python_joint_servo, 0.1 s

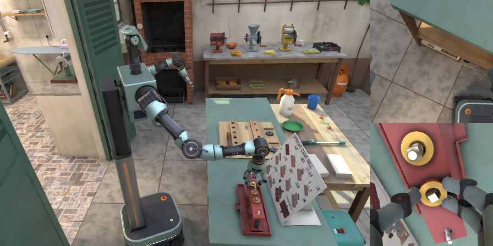R joints 32 48 60 40 -101 -164, 489 -609 139, -3 1 -100, -78 62 3, 22, tips 0 -20 145, 12 20 146, -12 19 146. L joints 14 62 102 -119 83 -79, 542 488 253, 44 0 -90, 0 -100 0, 126, tips 0 75 145, 12 -74 147, -12 -74 147. Torso joints 823. Base. Camera -114 -1379 1100, 26 81 -53, 94 -33 -4
right.servo_j([0.554, 0.833, 1.040, 0.694, -1.766, -2.858])
right.gripper.move(0.022)
right.move_thumb(0.000, -0.020, 0.145)
right.move_index(0.012, 0.020, 0.146)
right.move_middle(-0.012, 0.019, 0.146)
left.servo_j([0.237, 1.086, 1.781, -2.085, 1.452, -1.383])
left.gripper.move(0.126)
left.move_thumb(0.000, 0.075, 0.145)
left.move_index(0.012, -0.074, 0.147)
left.move_middle(-0.012, -0.074, 0.147)
torso.move(0.823)
base.move(0.000, 0.000, 0.000)

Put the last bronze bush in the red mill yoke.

right.servo_j([0.555, 0.832, 1.039, 0.692, -1.766, -2.859])
right.gripper.move(0.023)
right.move_thumb(0.000, -0.021, 0.145)
right.move_index(0.012, 0.022, 0.146)
right.move_middle(-0.012, 0.021, 0.146)
left.servo_j([0.238, 1.084, 1.781, -2.087, 1.454, -1.384])
